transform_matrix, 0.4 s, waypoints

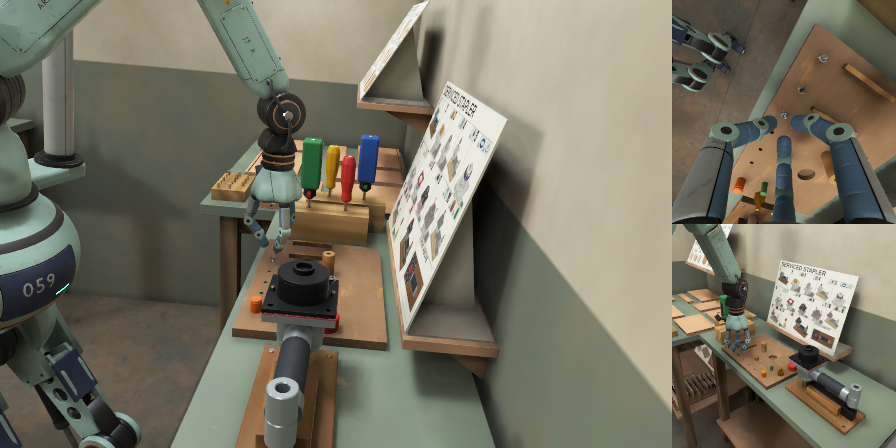R 365 259 61, -1 -1 -100, 96 29 -1, 20, tips 0 -18 146, 16 9 146, -15 9 146. Base. Camera 747 -571 466, -28 89 -37, 94 33 8
matrix: -0.288 0.958 -0.010 0.365 0.958 0.288 -0.010 0.259 -0.006 -0.013 -1.000 0.061; gripper: 0.020; thumb: 0.000 -0.018 0.146; index: 0.016 0.009 0.146; middle: -0.015 0.009 0.146
base: 0.000 0.000 0.000

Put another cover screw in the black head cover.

matrix: -0.291 0.957 -0.007 0.364 0.957 0.291 -0.002 0.262 0.000 -0.007 -1.000 0.055; index: 0.016 0.010 0.147; middle: -0.016 0.009 0.147
